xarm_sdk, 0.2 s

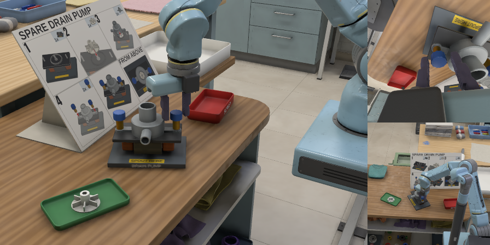R 397 357 108, 0 -1 -100, 55 83 0, 37. Camera -48 1151 547, 43 -78 -46, -87 -49 1
arm.set_servo_cartesian([397.3, 357.1, 108.2, -179.8, 0.2, 146.4])
arm.set_gripper_position(438)

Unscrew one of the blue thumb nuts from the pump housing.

arm.set_servo_cartesian([392.6, 362.4, 108.1, -179.8, 0.2, 120.4])
